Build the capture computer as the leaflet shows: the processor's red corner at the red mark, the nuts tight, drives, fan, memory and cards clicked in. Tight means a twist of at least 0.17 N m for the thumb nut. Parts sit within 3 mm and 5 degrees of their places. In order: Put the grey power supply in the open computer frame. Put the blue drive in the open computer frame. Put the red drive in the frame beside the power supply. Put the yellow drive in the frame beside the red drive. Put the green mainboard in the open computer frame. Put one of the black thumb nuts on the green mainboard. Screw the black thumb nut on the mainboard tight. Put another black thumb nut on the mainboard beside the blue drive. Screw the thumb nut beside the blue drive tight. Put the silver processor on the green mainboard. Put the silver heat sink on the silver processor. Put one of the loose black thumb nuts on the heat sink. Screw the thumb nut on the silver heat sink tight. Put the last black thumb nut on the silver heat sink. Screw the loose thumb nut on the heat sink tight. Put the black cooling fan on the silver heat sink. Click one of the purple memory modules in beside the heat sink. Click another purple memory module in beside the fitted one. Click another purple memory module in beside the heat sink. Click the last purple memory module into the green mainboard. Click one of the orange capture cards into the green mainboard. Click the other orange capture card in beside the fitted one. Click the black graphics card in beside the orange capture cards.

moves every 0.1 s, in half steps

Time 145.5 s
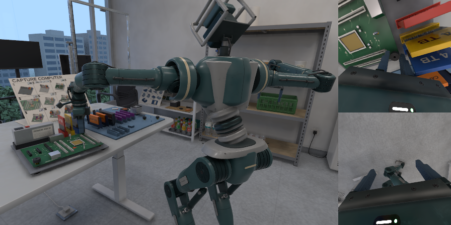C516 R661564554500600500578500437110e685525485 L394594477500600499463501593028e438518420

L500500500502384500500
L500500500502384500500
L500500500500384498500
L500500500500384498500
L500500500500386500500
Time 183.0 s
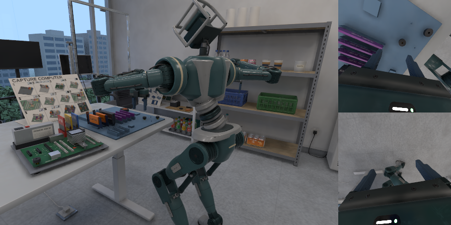C516 R620564616500600500592500460110e662525555 L457583547499600500593501462067e422537482

L535538518500506498500
L518534510
L509522504500502500500
hold
hold
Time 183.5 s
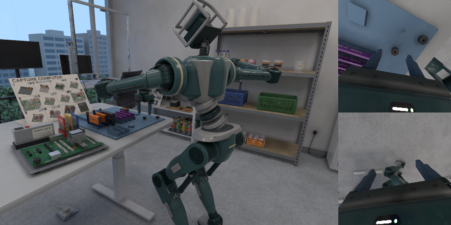C516 R620564616500600500592500460110e662525555 L463591550500600500591500459067e423541487

hold
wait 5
L500518500500500500475
L500536500500498500500
L500536500
L502528500
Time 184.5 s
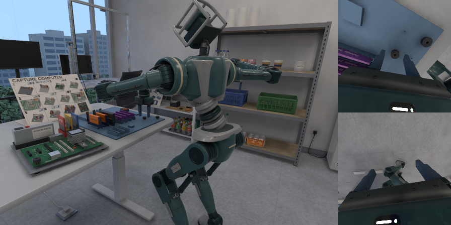C516 R620564616500600500592500460110e662525555 L463596550500600500592500460046e424544486

L502516500
hold
hold
hold
L500500500500500500460
L500500500500500500460
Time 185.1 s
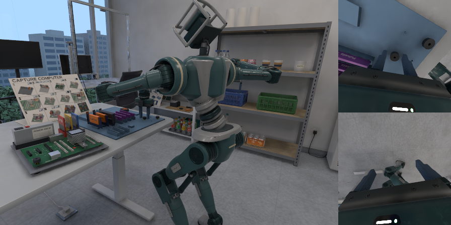C516 R620564616500600500592500460110e662525555 L463598550500600500591500460037e424545486

L500500500500500500460
L500500500500500500467
hold
hold
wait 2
L498478500
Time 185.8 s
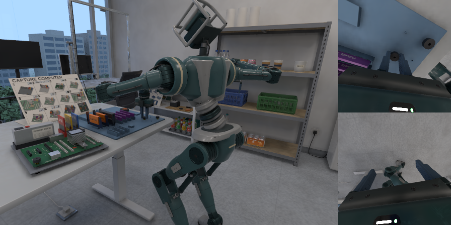C516 R620564616500600500592500460110e662525555 L463598550500600500591500460023e424545486

L497458497
L491446494500496500500
L482444488500490500500
L465448475500480500500
L445458462498468500500
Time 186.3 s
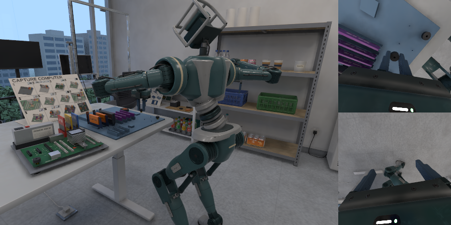C516 R620564616500600500592500460110e662525555 L457583546500600500596500470023e422538482

L425464445498450500500
L413466434500432500500
L414468430500424502500
L418470429498420501500
L424476431500418500500
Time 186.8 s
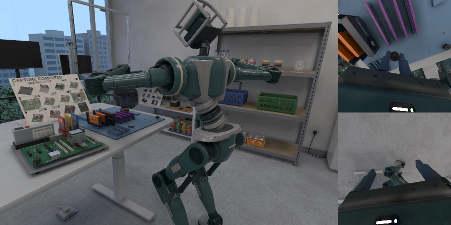C516 R620564616500600500592500460110e662525555 L434574528500600500593500537023e424531457

L430482432500418500500
L434484433500418500500
L438486434500418500500
L440488432500420500500
L440490430498418500500
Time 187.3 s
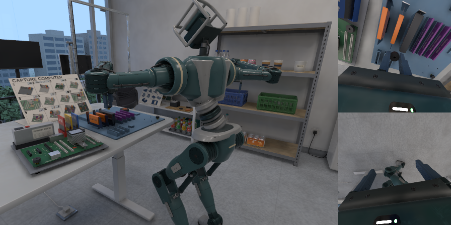C516 R620564616500600500592500460110e662525555 L418571511500600500546500589023e432525438

L445490429498418500500
L446488426500420500500
L444488423500420502500
L443488419500418502500e529488464
L444488413500420500500e533492465
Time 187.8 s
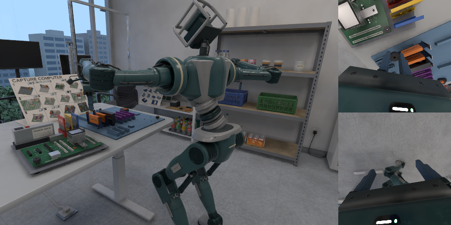C516 R620564616500600500592500460110e662525555 L401567487500600500462500593023e441520426

L444490407500420500500e532492469
L451498410500430500500e526492475
L457508420500444500500
L468526437500460502500
L477544451498474501500
